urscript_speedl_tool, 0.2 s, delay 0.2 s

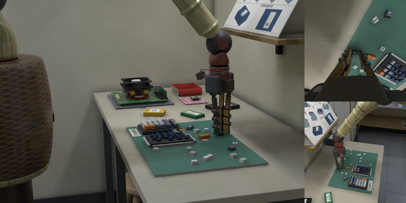R 209 449 1535, 1 100 0, -70 1 -72, 24. Base. Camera 483, -1 23 97, 100 3 0

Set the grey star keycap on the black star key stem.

speedl(in_tool([0.000, -0.001, 0.003, 0.00, 0.00, 0.00]), a=5)
rq_move(230)
set_base([0.000, 0.000, 0.00])
